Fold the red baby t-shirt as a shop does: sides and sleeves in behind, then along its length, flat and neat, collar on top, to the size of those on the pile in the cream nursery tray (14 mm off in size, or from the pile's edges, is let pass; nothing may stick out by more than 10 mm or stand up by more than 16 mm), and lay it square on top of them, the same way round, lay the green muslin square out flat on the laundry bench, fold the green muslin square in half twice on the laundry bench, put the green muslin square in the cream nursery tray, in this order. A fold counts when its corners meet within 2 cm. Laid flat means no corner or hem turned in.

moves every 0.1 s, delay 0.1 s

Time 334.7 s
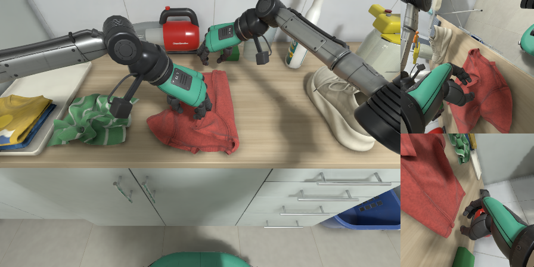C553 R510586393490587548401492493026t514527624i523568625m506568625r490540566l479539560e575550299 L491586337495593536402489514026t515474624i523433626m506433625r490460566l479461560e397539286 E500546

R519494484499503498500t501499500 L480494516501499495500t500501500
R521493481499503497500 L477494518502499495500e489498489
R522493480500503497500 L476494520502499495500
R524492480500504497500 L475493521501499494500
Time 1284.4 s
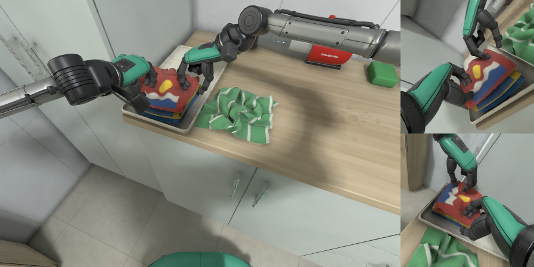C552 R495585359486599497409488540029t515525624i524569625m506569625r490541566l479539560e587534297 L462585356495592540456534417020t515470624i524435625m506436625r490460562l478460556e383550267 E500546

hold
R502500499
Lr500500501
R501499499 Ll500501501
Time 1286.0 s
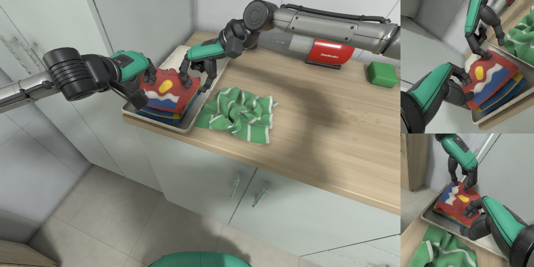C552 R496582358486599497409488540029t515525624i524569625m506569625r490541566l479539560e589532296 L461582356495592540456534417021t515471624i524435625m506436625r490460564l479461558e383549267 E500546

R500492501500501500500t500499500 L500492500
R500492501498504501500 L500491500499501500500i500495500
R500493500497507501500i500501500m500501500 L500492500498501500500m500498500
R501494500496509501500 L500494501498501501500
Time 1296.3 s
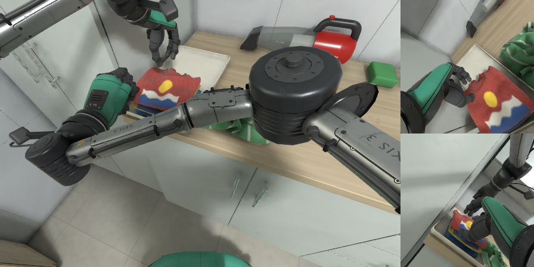C552 R454577340514571569511429570041t515519624i524575625m506575626r490541566l479539560e528542298 L475571370492600505450500413032t515476624i524430625m506430625r490460566l479461559e405542292 E500546

R498500498e500507498 L505510495499496499500
R499500498e500507498 L504509496499496498500
R499500498e500507499 L503508496499496498500
Re501504500 L502509497499497498500
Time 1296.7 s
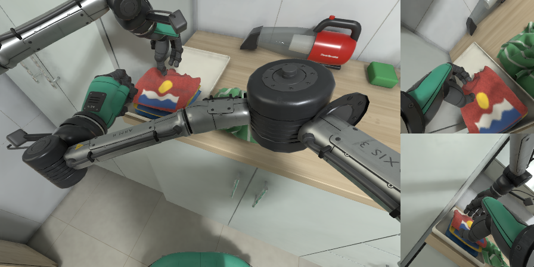C552 R454578339514571569511429570041t515519624i524575625m506575626r490541566l479539560e527545298 L477576367494600503456500410032t515476624i524430625m506430625r490460566l479461559e405544291 E500546

L501507499499498499500
L500506500
L500507500500499500500
L500506500
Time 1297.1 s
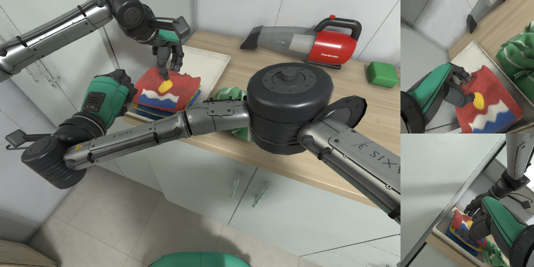C552 R454577339514571569511429570041t515519624i524575625m506575626r490541566l479539560e527546298 L478579367495600502459500409032t515476624i524430625m506430625r490460566l479461559e405545291 E500546

L500506499
L500506499
L500505500
L500505500
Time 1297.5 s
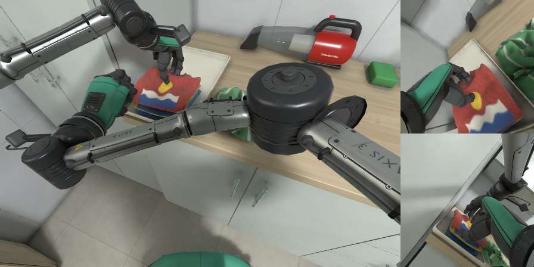C552 R454577339514571569511429570041t515519624i524575625m506575626r490541566l479539560e527546298 L478582367495600502460500408032t515476624i524430625m506430625r490460566l479461559e405547291 E500546

L500505500
L500504500
L500503500
L500503499
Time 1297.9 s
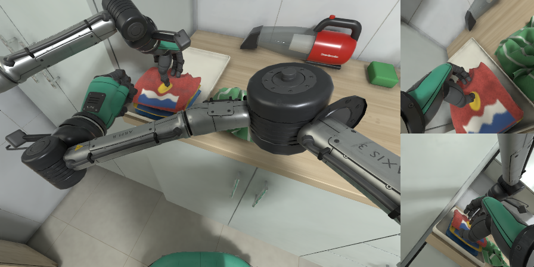C552 R454577339514571569511429570041t515519624i524575625m506575626r490541566l479539560e527546298 L478584367495600502460500408032t515476624i524430625m506430625r490460566l479461559e405548291 E500546

L500503499
L500502500
L500502500
hold
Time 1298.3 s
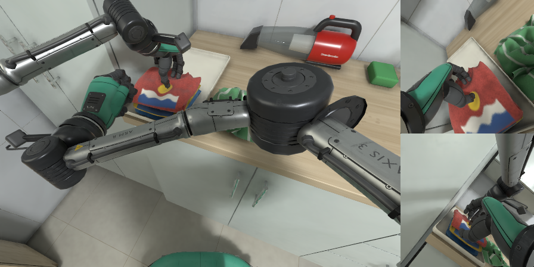C552 R454577339514571569511429570041t515519624i524575625m506575626r490541566l479539560e527546298 L478585367495600502460500408031t515476624i524430625m506430625r490460566l479461559e405548290 E500546

L500501500t500501501
hold
Li499500500
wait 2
R503499499e504504500 L500499500
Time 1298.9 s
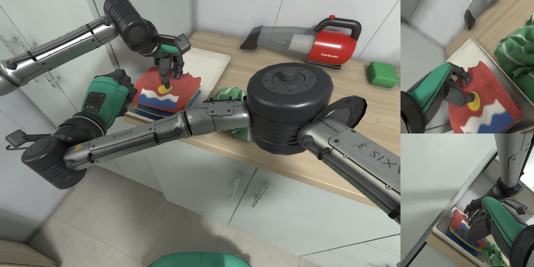C552 R454577339514571569511429570041t515519624i524575625m506575626r490541566l479539560e527546298 L478585367495600502460500408032t515477625i523430625m506430625r490460566l479461559e405548290 E500546

R506499498e507506501 L500496500
R508498497e509506502 L500495500t500501499
R509499497e510507502 L501495500i501500500
R509498497500500501500e511507502 L500493500t500500499
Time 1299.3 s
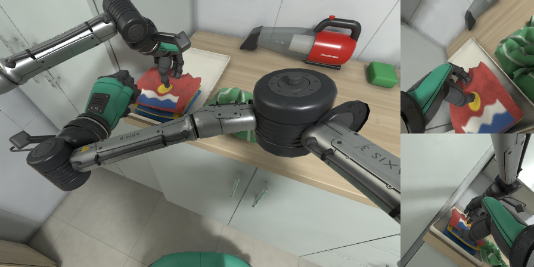C552 R456577338514571569511429570041t515519624i524575625m506575626r490541566l479539560e530548298 L478584367495600502460500408032t515477624i523430625m506430625r490460566l479461559e405548291 E500546

R510498497e512507502 L500493500
R511498496e512507502 L500493499t500499500
R512498496499500500500e514512500 L501493499
R513498496e517532493 L500492500
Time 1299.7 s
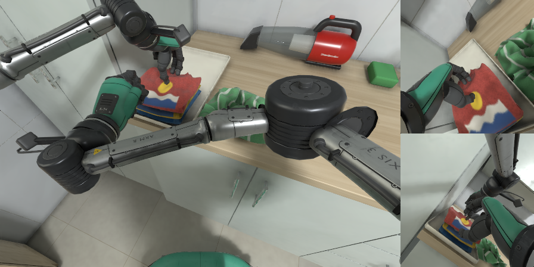C552 R461576336513571569512430570041t515519624i524575625m506575626r490541566l479539560e535551299 L478581367495600502460500408032t515477624i524430625m506430625r490460566l479461559e405547291 E500546

R515498496500500501500e518537490 L500491500
R517499496e517526493 L500492500
R517498496e517516495 L500491500
R518498495500500501500e518511497 L499491500500501501500
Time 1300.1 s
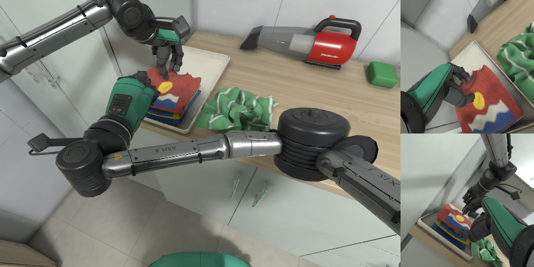C552 R467576335512572568512430571041t515519624i524575625m506575626r490541566l479539560e542563296 L478578367495600502460500408032t515476624i524430625m506430625r490460566l479461559e405545291 E500546

R520498494499499501500e521508499 L498490500
R524499493498498501500e524508498 L497490500
R527498493498498501500e527508497 L496489500
R529497492498499501500e530506496 L496489499501500501500e497492499
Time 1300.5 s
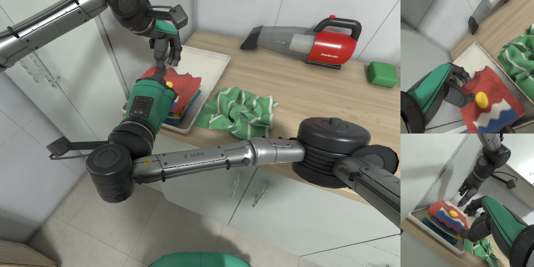C552 R477575332509573567512432573041t515519624i524575625m506575626r490541566l479539560e552567295 L477573367495600502459500409032t515476624i524430625m506430625r490460566l479461559e405544291 E500546

R530498491497499501500e531503496 L495490498
R531497492497498501500 L494489498
R531498494498498501500t500499500 L494490498500501501500
R529497496498498501500 L495490498
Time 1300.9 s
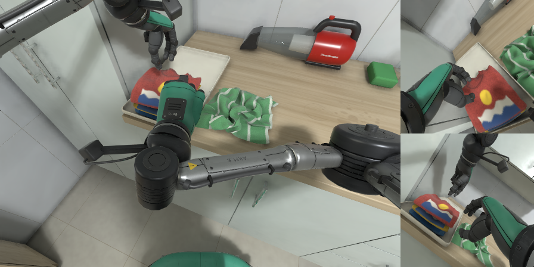C552 R490574329506576565511435575041t515519624i524575625m506575626r490541566l479539560e566569293 L474569366494600503459500409032t515476624i524430625m506430625r490460566l479461559e403541291 E500546

R525497498497498501500t500498500i500501500m500501500 L495491497
R520497503496497501500t500499500 L494492496501500500500
R516496507495494500500t500498500i500503500m500503500e528491494 L493493495502500500500
R513495511493491499500t500497500i500503500m500503500e531487493 L493494492503500499500
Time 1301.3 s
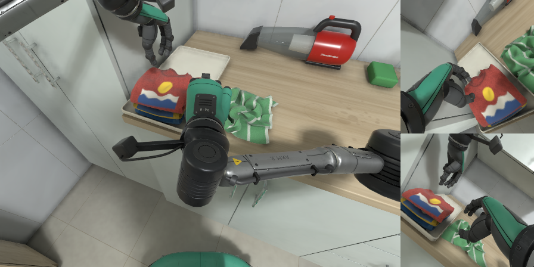C552 R500573329502579561508439579044t515517624i524576625m506576626r490541566l479539560e579569290 L472565365493600504458501409032t515476624i524430625m506430625r490460566l479461559e401540290 E500546

R512494513492488499500e532486490 L494495489504500498500
R511493515491486499500t500495500i500504500m500504500e533484489 L493495486504500498500
R510493516491485499500t500498500i500502500m500502500 L492496483504500498500
R510492517491486499500t500494500i500506500m500506500 L491495482505500498500
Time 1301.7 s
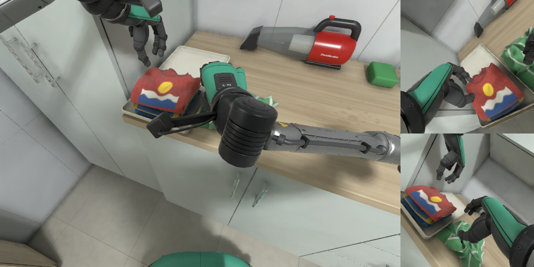C552 R505571334493586550491450586052t515513624i524580625m507580626r490541566l479539560e593562286 L469563360495599511458508409032t515476624i524430625m506430625r490460566l479461559e396540285 E500546

R509492517491486499500t500498500i500502500m500502500 L490495481505500498500
R507492517490485499500t500493500i500507500m500506500 L490496479504500498500
R506492516490485499500t500498500i500502500m500502500 L490497479504500497500
R505493516491486499500t500493500i500507500m500507500 L489497480504500497500
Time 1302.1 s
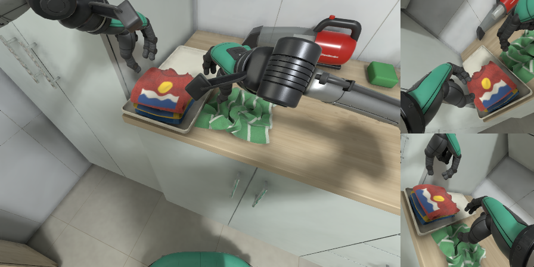C552 R508568341486593534471463588062t514508624i524586626m507585626r490541566l479539560e602555282 L465561351499598518459516410032t515476624i524430625m506430625r490460566l479461559e388540277 E500546

R503494515491486499500t501498500i500501500m500502500 L488498480504500498500
R501495513491486499500t501493500i500507500m500507500 L488498482504500498500
R499496511491487499500t500498500i500502500m500502500 L488499484504500498500
R496498509493488498500t500494500i500506500m500506500 L487500485504500497500
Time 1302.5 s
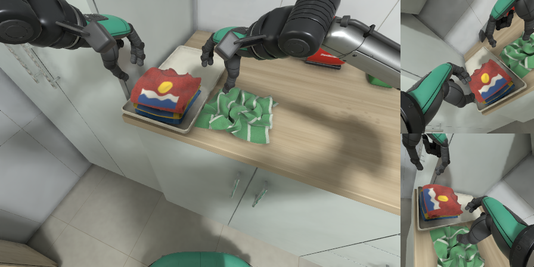C552 R509566346482597518452476584072t515503624i524591626m507591626r490541566l479539560e604550282 L460560343502597525460524412032t515476624i524430625m506430625r490460566l479461559e380539266 E500546

R493499508496489498500t500497500i500502500m500502500 L486501486504500495500
R492499507497491497500t500495500i500505500m500505500 L484502488504500494500
R492500507497492497500i500502500 L484503489504499495500
R492500508498492497500t500497500i500504500m500504500 L485504490504499495500
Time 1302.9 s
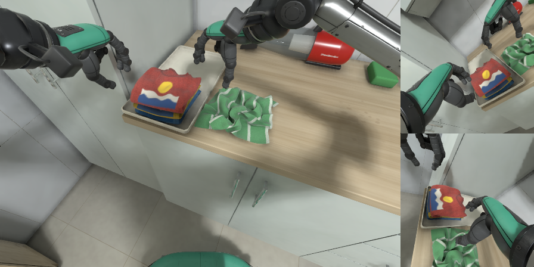C552 R506565350484598508438484577082t515498624i524596626m507595626r490541566l479539560e600548286 L454561338508594532462532413032t515476624i524430625m506430625r490460566l479461559e374536252 E500546

R492500509498492497500t500497500 L485504491504499495500
R490501509498492497500i500503500m500503500 L486505493503500495500
R489501509498492497500t500497500i500502500m500503500 L487505496502501495500
R488501509498492498500 L488505498501501495500
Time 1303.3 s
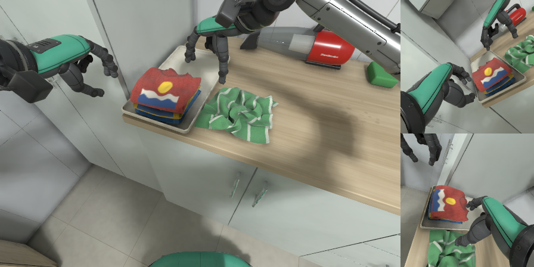C552 R502566353488599503428489569089t515495624i524599626m507599626r490541566l479539560e594547291 L448563335515592537465540415032t515476624i524430625m506430625r490460566l479461559e371531238 E500546

R488501509497493498500t500498500i500502500m500502500 L487504499501501495500
R488501508498493497500 L486504500501502495500
R488500508498493497500t500498500i500502500m500502500 L486505502500502495500
R487501508498493498500 L487505503500502495500
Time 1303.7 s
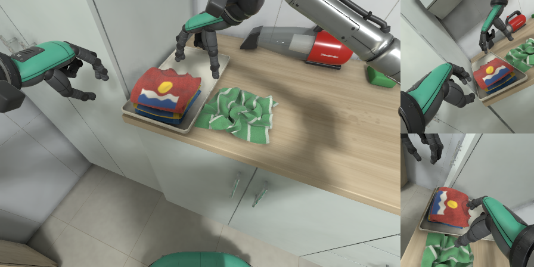C552 R497566357492600498420495560094t515492624i524602626m507601626r490541566l479539560e586546296 L442565335523590538466544417032t515476624i524430625m506430625r490460566l479461559e371527230 E500546

R487502508498493498500t500498500i500501500m500502500 L486505504500502496500
R487502507499494498500 L486505505500502496500
R487502506499494498500t500498499i500503499m500502499 L486505506500502496500
R487502506499494498500e482493507 L487505506501501496500
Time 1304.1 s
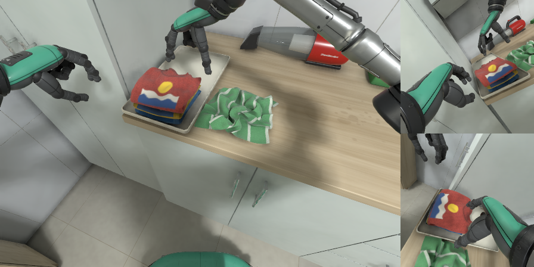C552 R491567360495600494415499552096t515490624i524603625m507603626r490541566l479539560e577544300 L436567336530588537467546418032t515476624i524430625m506430625r490460566l479461559e371525227 E500546

R487502506499495498500m500502500 L488505506501501497500
R488502506499495498500 L489505506500502497500
R488502505498495498500m499500500 L490504507500502497500
R488503504499496498500t500499500i500501500m499501500 L490504507501501497500
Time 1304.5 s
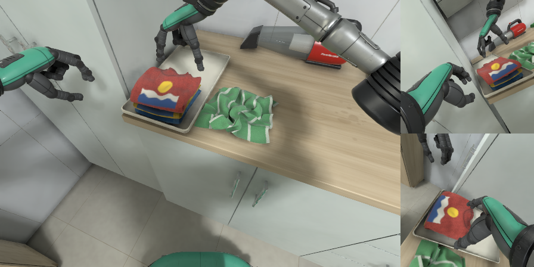C553 R486568362499600491410503544096t515489623i524605625m507606626r490541566l479539560e569542302 L431569339535586537467548419032t515476624i524430625m506430625r490460566l479461559e371525227 E500546

R490503503499497499500 L491503506
R494501502500498500500m500501500 L495501503500500499500
R498499500500499500500 L499500501
hold
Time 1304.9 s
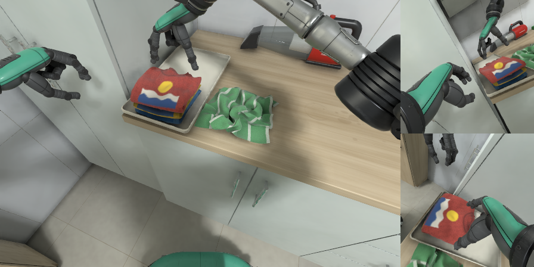C553 R482569363501599490409505541096t515488623i524604625m506606625r490541566l479539560e562541303 L429570341537585537468550419032t515476624i524430625m506430625r490460566l479461559e371527228 E500546

hold
hold
Rt500497499i500506498m500502499
Rt499489495i499514493m500509495r499501515l500499505
Rt499482489i498521487m499516490r496523541l499506529
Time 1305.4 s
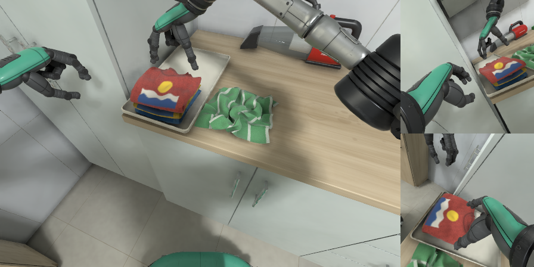C553 R482569363501599490409505541096t515487623i524605625m506606625r490541566l479539560e562540304 L429570341537585537468550419032t515476624i524430625m506430625r490460566l479461559e371527228 E500546

Rt503480486i497520485m498516489r494563545l494539545
Rt503486488i498514488m498515488r496581525l490580523
Rt502493493i499507493m499510492r499568499l490577498
Rt497498497i500503497m500506495r503534490l494549479
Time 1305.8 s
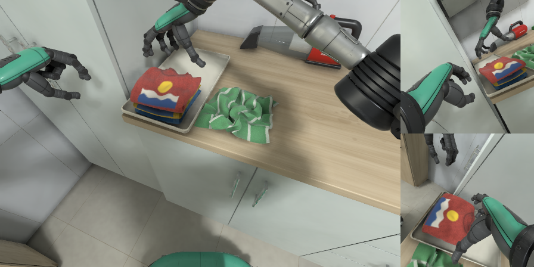C553 R482569363501599490409505541096t517466609i521627610m504624613r485595616l473575606e562540304 L429570341537585537468550419032t515476624i524430625m506430625r490460566l479461559e371527228 E500546

Rt498499499r502514493l500516486
R500500500m500501499l501505493
R497501499501501500500
R494502498501502499500
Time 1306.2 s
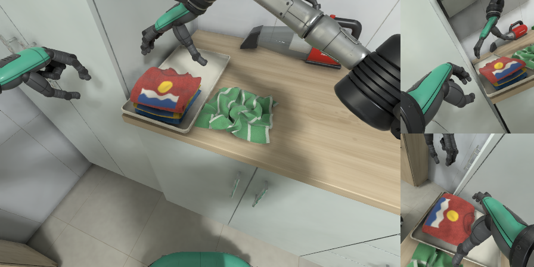C553 R482569363501599490409505541096t515464607i521630607m504630608r487630605l469624585e562540304 L429570341537585537468550419032t515476624i524430625m506430625r490460566l479461559e371527228 E500546

R492503498500502498500l501500501
R490503498501502498500
R490504497501502498500
R490504497501502498500l500500499
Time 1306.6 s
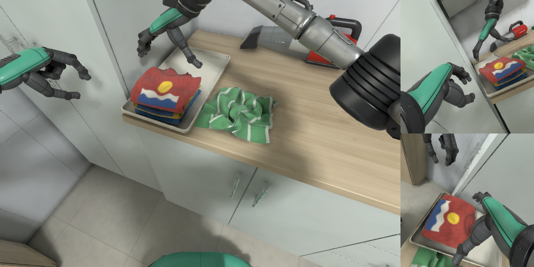C553 R479570363503600491410507543096t515464607i521630607m504630608r487631605l469625584e560540304 L429570341537585537468550419032t515476624i524430625m506430625r490460566l479461559e371527228 E500546

R490505497501503498500
R490505497501503498500
R490506497502503498500l500500501
R491506497502504497500
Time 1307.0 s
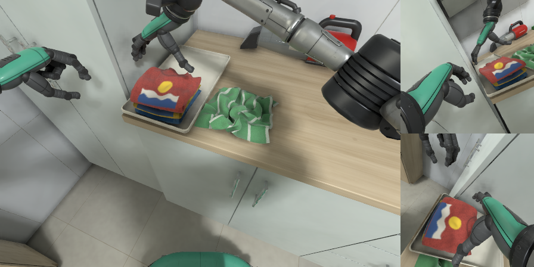C553 R475573361506599492412509547096t515464607i521630607m504630608r487631605l469624583e557540304 L429570341537585537468550419032t515476624i524430625m506430625r490460566l479461559e371527228 E500546

R494506498501504497500
R496506499501503498500l500500499
R498508500501502499500
R499508500
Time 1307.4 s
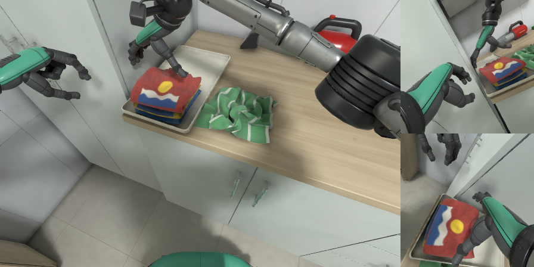C553 R472575361510599493415512552096t515464607i521630607m504630608r487631605l470624585e555540304 L429570341537585537468550419032t515476624i524430625m506430625r490460566l479461559e371527228 E500546

R499507500
R499507500
R500507500
R500507500
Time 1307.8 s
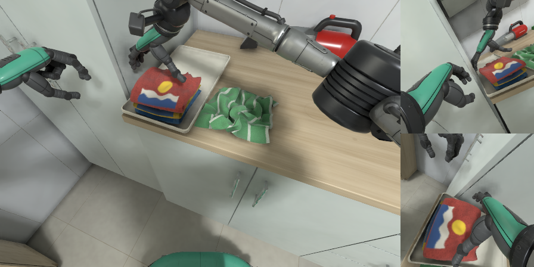C553 R471579361510599494416512553096t515464607i521630607m504630608r487631605l470623586e555542304 L429570341537585537468550419032t515476624i524430625m506430625r490460566l479461559e371527228 E500546

R500507500
R500507499e500498501
R500507499e500498501
R500506500500500500500e499502500
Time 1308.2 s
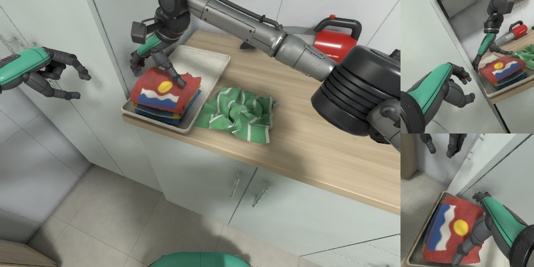C552 R471582361510599494416512553096t515464607i521630607m504630608r487631605l470623586e555543303 L429570341537585537468550419032t515476624i524430625m506430625r490460566l479461559e371527228 E500546

R500507500
R500505500 L500500500
R500505500
R500504500
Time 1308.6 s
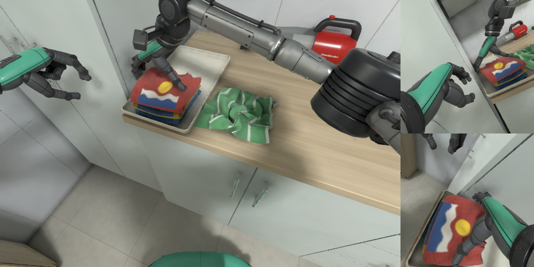C552 R471585361510599494416512553096t515464607i521630607m504630608r487631605l470623586e555544303 L429570341537585537468550419032t515476624i524430625m506430625r490460566l479461559e371527228 E500546

R500502499
hold
hold
hold
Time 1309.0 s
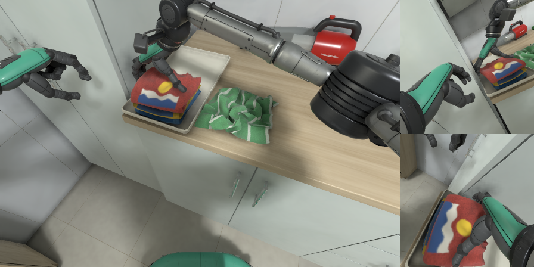C552 R471586361510599494416512553096t515464607i521630607m504630608r487631605l470623586e555545303 L429570341537585537468550419032t515476624i524430625m506430625r490460566l479461559e371527228 E500546

R501500500500499500500
R502500501
R503500501500498500500
R502500501500498500500
R502500501500497500500
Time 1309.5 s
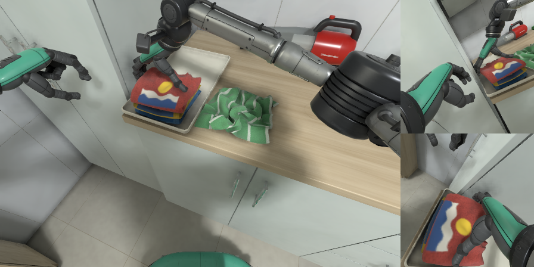C552 R472586361510599494415512551096t515464607i521630607m504630608r487631605l470623586e555545303 L429570341537585537468550419032t515476624i524430625m506430625r490460566l479461559e371527228 E500546

R503499501500497500500
R504499501500497500500
R503500501500497500500
R503500501500497500500
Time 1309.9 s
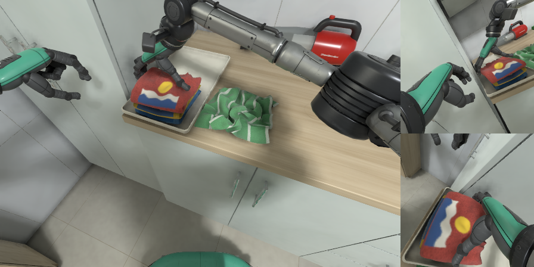C552 R473586362510599494413512547096t515464607i521630607m504630608r487631605l470623586e555545303 L429570341537585537468550419032t515476624i524430625m506430625r490460566l479461559e371527228 E500546

R503500501500497500500
R504500501500497500500
R503499501500496500500
R503499501500496500500
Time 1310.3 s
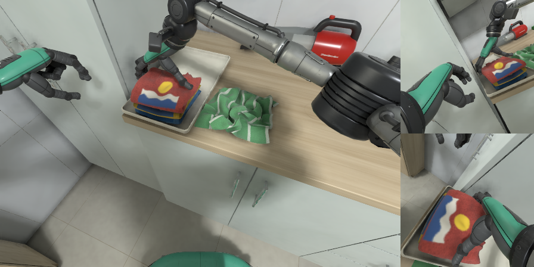C552 R474587362511599495410512543096t515464607i521630607m504630608r487631605l470623586e556545303 L429570341537585537468550419032t515476624i524430625m506430625r490460566l479461559e371527228 E500546

R503500501500497500500
R503500501500498500500
R503500501500497500500
R503500501500497500500
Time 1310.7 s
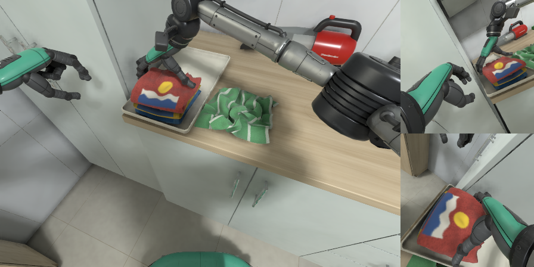C552 R475587363511599495408512538096t515464607i521630607m504630608r487631605l470623585e556545303 L429570341537585537468550419032t515476624i524430625m506430625r490460566l479461559e371527228 E500546

R503500501500498500500
R502499501500498500500
R502499500500498500500
hold
